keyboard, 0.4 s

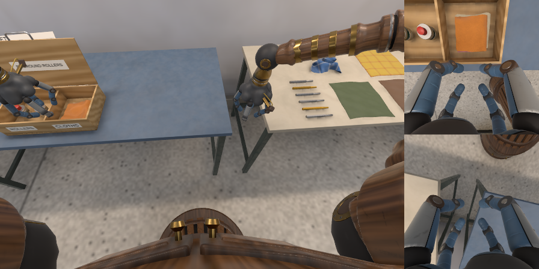R 217 644 515, 0 100 0, -89 0 45, 55, tips 0 -37 179, 37 0 179, 0 37 179, -37 0 179. L -674 585 485, 0 99 12, 66 -9 74, 58, tips 0 39 179, 39 0 179, 0 -39 179, -39 0 179. Base. Camera 793, 0 86 52, 100 0 0

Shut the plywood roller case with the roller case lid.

R> x1 L> a12 r24 w20 i3 x13 thumb 0 -6 -1 index -8 0 -1 middle 0 8 -1 ring 7 0 -1
